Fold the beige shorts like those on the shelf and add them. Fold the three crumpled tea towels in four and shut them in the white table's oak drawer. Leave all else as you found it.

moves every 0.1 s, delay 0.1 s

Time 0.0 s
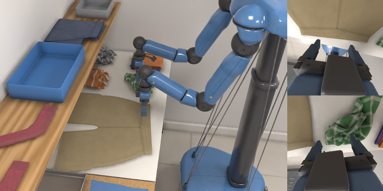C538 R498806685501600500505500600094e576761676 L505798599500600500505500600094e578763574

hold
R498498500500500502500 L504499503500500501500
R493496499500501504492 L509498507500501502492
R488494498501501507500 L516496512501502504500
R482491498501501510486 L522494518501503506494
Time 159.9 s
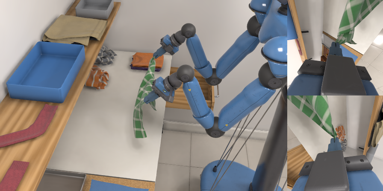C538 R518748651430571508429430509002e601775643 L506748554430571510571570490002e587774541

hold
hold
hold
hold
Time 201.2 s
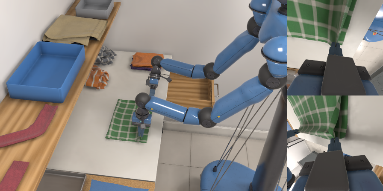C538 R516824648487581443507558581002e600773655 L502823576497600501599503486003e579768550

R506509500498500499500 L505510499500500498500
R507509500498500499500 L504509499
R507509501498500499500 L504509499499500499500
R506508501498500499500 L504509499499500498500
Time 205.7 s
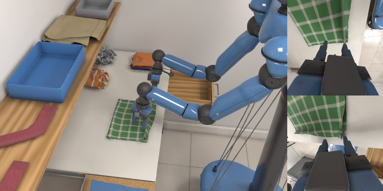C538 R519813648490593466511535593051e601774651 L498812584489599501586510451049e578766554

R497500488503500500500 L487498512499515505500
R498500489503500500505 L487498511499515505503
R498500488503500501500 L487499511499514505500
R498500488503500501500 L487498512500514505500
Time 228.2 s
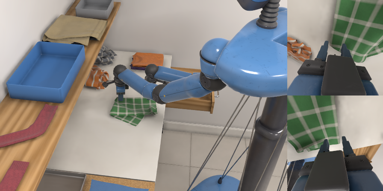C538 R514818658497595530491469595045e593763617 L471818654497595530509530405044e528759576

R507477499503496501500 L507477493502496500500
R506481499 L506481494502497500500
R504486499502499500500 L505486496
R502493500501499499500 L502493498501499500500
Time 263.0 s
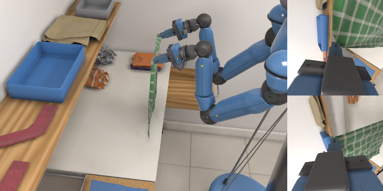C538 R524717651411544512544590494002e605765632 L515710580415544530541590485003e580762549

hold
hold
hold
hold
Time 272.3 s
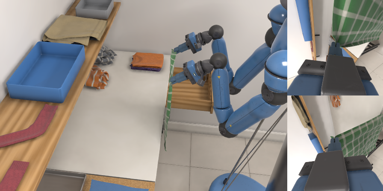C538 R545739648417555511555583493002e624778627 L535736576417555511555583493003e603776543

hold
R500500500
hold
hold
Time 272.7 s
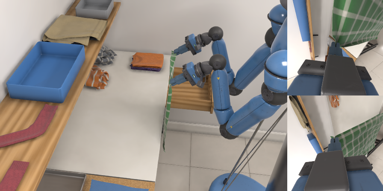C538 R545740648418556510555583493002e626779626 L535738577418556511556583493003e604777541

hold
hold
hold
hold
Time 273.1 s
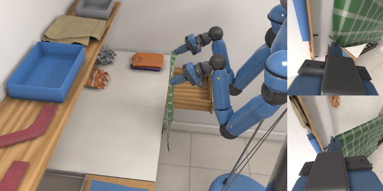C538 R545740648418556510555583493002e626779626 L535738577418556511556583493003e604777541

hold
hold
hold
hold
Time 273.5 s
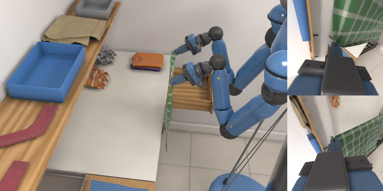C538 R545740648418556510555583493002e626779626 L535738577418556511556583493003e604777541

hold
hold
hold
hold
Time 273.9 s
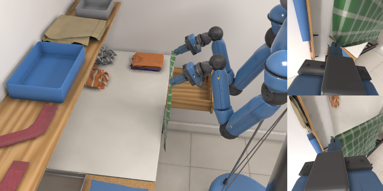C538 R545740648418556510555583493002e626779626 L535738577418556511556583493003e604777541

hold
hold
hold
hold
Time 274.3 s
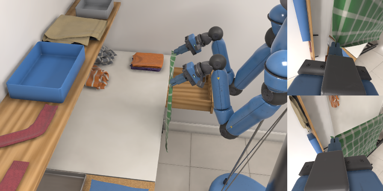C538 R545740648418556510555583493002e626779626 L535738577418556511556583493003e604777541

hold
hold
hold
hold
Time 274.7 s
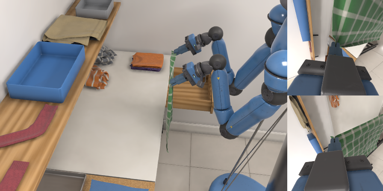C538 R545740648418556510555583493002e626779626 L535738577418556511556583493003e604777541

hold
hold
hold
hold
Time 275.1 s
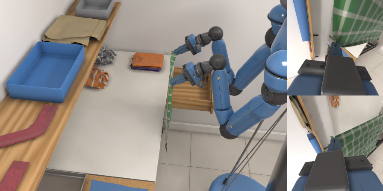C538 R545740648418556510555583493002e626779626 L535738577418556511556583493003e604777541

hold
hold
hold
R496500501 L496500500500501500500
R490501502 L490501500
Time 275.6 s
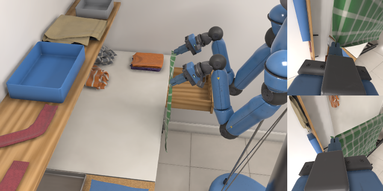C538 R544740648417556510555583493002e626779626 L535738577418556511556583493003e604777541

R483502502 L483502501500502501500
R478503503 L477503502500503501500
R474503504 L474504502500503501500
R472503504 L472504502500503501500
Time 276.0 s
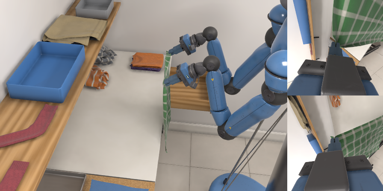C538 R535742649418556510555583493002e622777627 L526739578418555514554583491003e600776539

R472504503500501501500 L472504503500503501500
R473504503 L472504503500503501500
R473504504 L472504502500503500500
R472504504 L472505502500503500500
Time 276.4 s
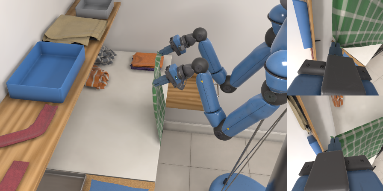C538 R524743650417555511555583492002e618775627 L515741579418555518553584488003e596776538

R472505504 L472505503500503500500
R473505504500500500500 L472505503499503500500
R473505504500500499500 L473505503499503499500
R473505503 L473506502500503499500
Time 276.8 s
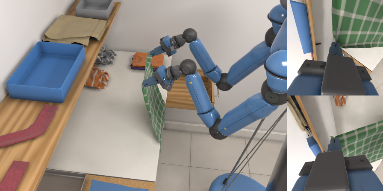C538 R512746652418556511555583492002e613772627 L502743581419555521553583485003e590773537

R473506503 L472506502500503499500
R473506504500500499500 L473506503500503499500
R475505504 L475506503500503500500
R477505503 L477506502500503500500
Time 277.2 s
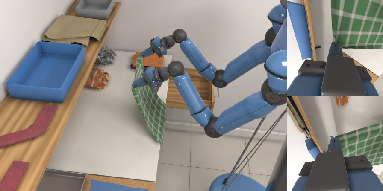C538 R498749654419557510557582492002e605766629 L489747582421556526554583482003e583770537

R483504502 L482504502
R489502501500500500500 L487502501499501499500
R494501501 L494501500
hold
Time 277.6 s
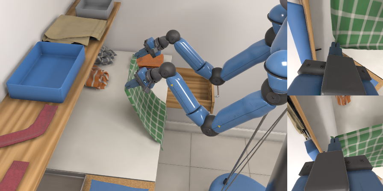C538 R492750655419557510557582492002e602764629 L483748583423558527554582481003e580768537

hold
hold
R501499500
hold
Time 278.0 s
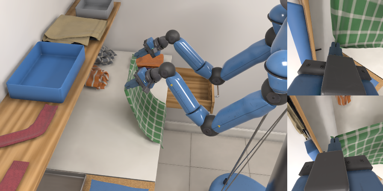C538 R492750655419557510557582492002e602764629 L483748583423557527554582481003e580768537

hold
hold
hold
hold
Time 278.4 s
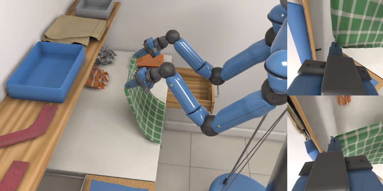C538 R492750655419557510557582492002e602764629 L483748583423557527554582481003e580768537

hold
hold
hold
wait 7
R495501501500500499500 L495501500
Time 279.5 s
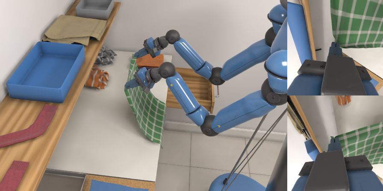C538 R492750655419557510557582492002e602764629 L483748583423557527554582481003e580768537

R489503501 L489503501500501500500
R483506502500500499500 L483506502500501499500
R479508503500500498500 L478508502500501498500
R477510503500500498500 L476511502499501498500
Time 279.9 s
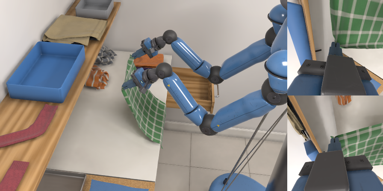C538 R487752655420559510558581492002e598760630 L478750584424558528555581480003e576765537

R477513503500501498500 L477513502499501498500
R479515503500501498500 L480514502499501498500
R482515503500500498500 L482515501499501498500
R486515502500500498500 L485516501499501498500
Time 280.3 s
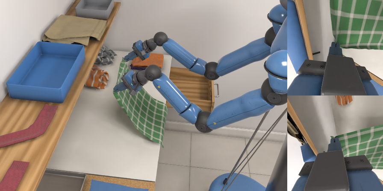C538 R477758657422562510561579492002e593754630 L468756585426561528557579478003e571761537

R488517501500500498500 L488517502499501498500
R490519501500500497500 L490519501499500498500
R492521501499500497500 L492521500499500497500
R493522501499500497500 L493523500499501497500
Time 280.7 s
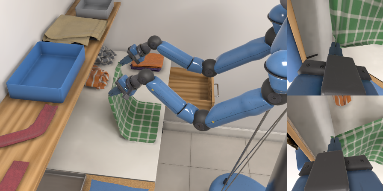C538 R472765657424564510564577492002e590752630 L463763586428564528559577476003e570760537

R495525501500500497500 L494524500499501497500
R496525501500500497500 L496525500498500497500
R497523500500500497500 L498524500498500497500
R499518500500500497500 L499519500
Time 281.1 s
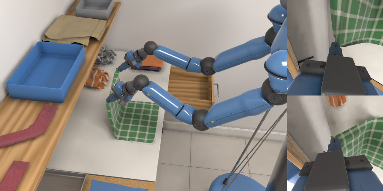C538 R469777658427568509567573491002e588748631 L460775586432568527563573474003e569759536

R501513500 L500513500500500499500
R501506500 L501506500500500499500
R501502500
hold
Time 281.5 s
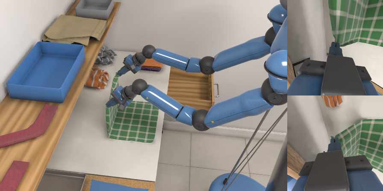C538 R469782658429569509569572491002e588748631 L460780586433569528564572474003e569759536

hold
L500500499
hold
L500500499
hold
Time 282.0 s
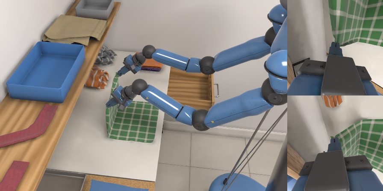C538 R469782658429569509569572491002e588748631 L460780586433569528564572474003e569759536

L500499499
hold
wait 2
R504502500500500499500 L505502499
R509504499 L510505498500501500500
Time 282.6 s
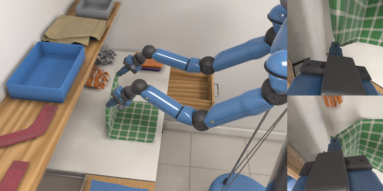C538 R469782658429570509569572491002e588748631 L460780586433569528564572474003e569759536

R515507499500500499500 L517508497
R520509498500500498500 L522510496499501500500
R522512497499500498500 L525513496499502500500
R523514497499500498500 L525514496500502500500
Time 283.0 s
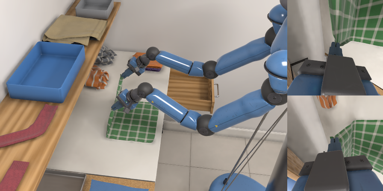C538 R477787656431571509571570491002e594756629 L469785584434569529563572472003e577767533

R522516498500500497500 L525515496500502500500
R521516498 L525516496
R521516498500501498500 L524518496500501500500
R521517498500501497500 L524518497500502500500
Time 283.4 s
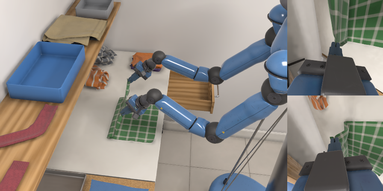C538 R485793655433573509573568491002e600762628 L479791583434569531563572471003e584772530

R520517498500500497500 L523518497
R520518498500500498500 L522518497499502500500
R519518498500500498500 L522519497
R518519498500500498500 L521520497500501499500
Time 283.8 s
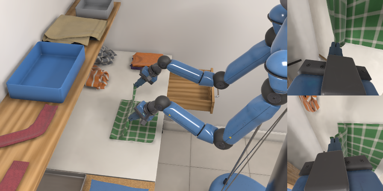C538 R494801654435576509575565490002e607769626 L489799582435569532561572468003e594778526

R517519499499500498500 L520521497500501499500
R517521499499500497500 L520522497
R516521498 L520522497499501500500
R516521498500500498500 L519523497499502499500
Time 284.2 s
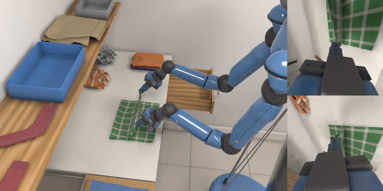C538 R502811653438578508577563490002e615774625 L499810580436569533561572467003e604782521

R516523498500500497500 L518524497
R515523499 L518525497500501500500
R514522499500500498500 L517524497500501500500
R512520499500500498500 L515522498499501499500
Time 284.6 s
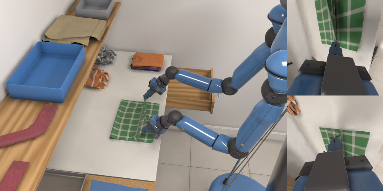C538 R508820652440580507579560490002e619776624 L505819579437570535561572466003e610784518

R509516499 L511517498
R506512500500501499500 L507513499
L503507499500500500500
hold
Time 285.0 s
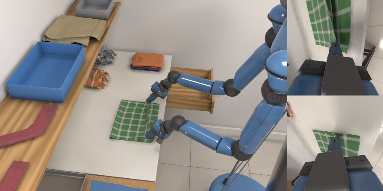C538 R512827652442581508580559489002e623778623 L510826579438570535561571465003e614785516

hold
hold
R502501500 L500501499
R505503500 L501503499
R506503500 L502503498
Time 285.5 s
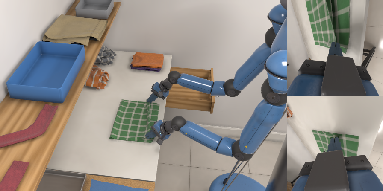C538 R513827652442581508580559489002e623778623 L510827579438570535561571466003e614785516

R505502500 L501503498
R505502500 L501503499
R505503500 L501503499
hold
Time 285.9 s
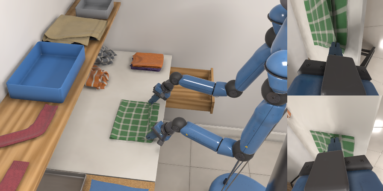C538 R515829651442581508580559489002e626779622 L511828579438570535561571466003e615785516

hold
R500499500
hold
R500499500500500500514 L499500499500500500514
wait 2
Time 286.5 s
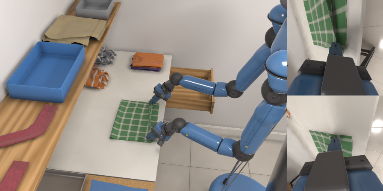C538 R516829651442581507580559489002e626780622 L511829579438570535561571466005e615785516

R500500501
L500499500
hold
R500499500500500499500
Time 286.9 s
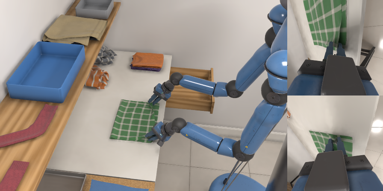C538 R516829652442581508580559489016e626779622 L511829578438570535561571465017e615785516

R500498500500500496500 L500499500
R500498499499500493507 L500498500
R499498499499500492500 L500498500
R500498500499500491508 L500498500
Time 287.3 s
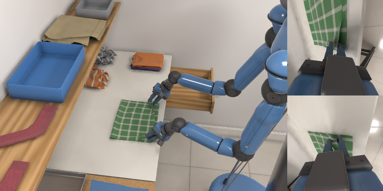C538 R516828651449586507585551488023e622778623 L511828578438570535561571465017e615785516

R500498500499500489500 L501497500
R500500500499500487506 L503496499500500500504
R500502500498500486500 L504496498
R499502500498500486505 L504495498500500500507
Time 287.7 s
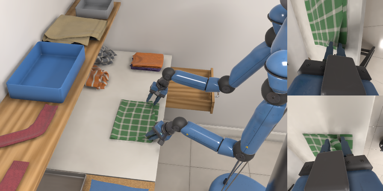C538 R516828652463593505592537488037e615774624 L511827578438570535561571465017e615785515

R500501500498500486500 L505493497
R501501500498500486500 L506492496500500500506
R503501500499500487500 L509489495
R504501499499500489500 L511487494499500500504
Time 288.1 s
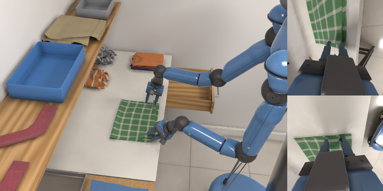C538 R516829652486599502598514487042e601763628 L514823576438570535561571465029e619786513

R509500498499500492500 L509487495499502499500
R514499498 L505488498498504497505
R518500498 L502489500498505496500
R519500498 L500489500498505496504
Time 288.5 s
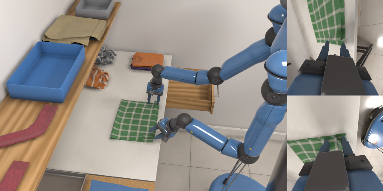C538 R520829651493600501599507486042e600763628 L517818575441573536562569461038e620786513

R519500498 L501490500497505496500
R518500498500499499500 L500489500497506496505
R516497498500498499500 L497489501497506496500
R514493497500496500504 L492488503497507496506
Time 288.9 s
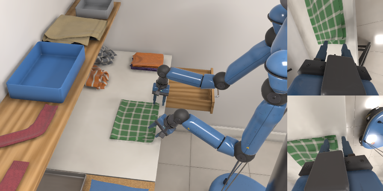C538 R528829650493600501599507488042e608769626 L517814575449577537562563454047e616785515

R510487495500493500500 L485487507496509495500
R506483495501490500508 L480486509495511494507
R504481494501488499500 L478485510495512494500
R503482494501489499500 L479486509495511495500
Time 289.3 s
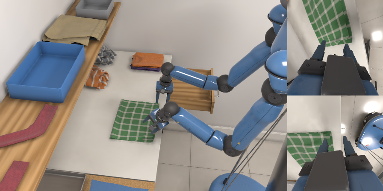C538 R533822647493600501600507502050e613773624 L509807579463584539558554439060e599781522

R502488496500494500500 L487491505497506497500
R501496499500498500500 L496497502499502499500
hold
hold
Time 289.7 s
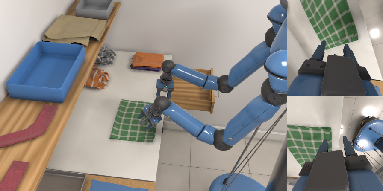C538 R533819646493600501599507508050e613773624 L505805580467586538556550434060e593778524

hold
hold
hold
R499499500 L500500501
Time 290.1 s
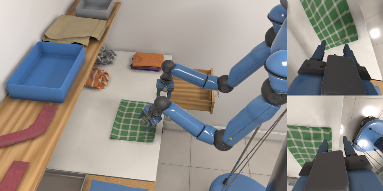C538 R533819646493600501599507508050e613773624 L505805580467586538556550434060e593778524

hold
hold
hold
R500500498500497500500 L499500501499501500500
R499500496500494500503 L497500503498502501500
